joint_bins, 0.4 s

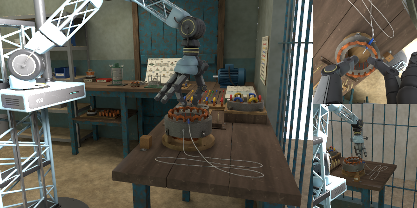R joints -39 42 -38 90 27 59 123, 757 175 191, -3 -5 -100, -64 -77 6, 24, tips 0 -30 176, 30 125 157, 0 17 178, -30 123 159. Torso joints 498. Base. Camera 1075 -780 406, -42 88 -22, 90 43 -3

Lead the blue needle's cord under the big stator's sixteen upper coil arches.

121 136 113 126 147 137 200 26 128 129 128 128 128 127 128 128 129 128 128 128 128 128 128 128
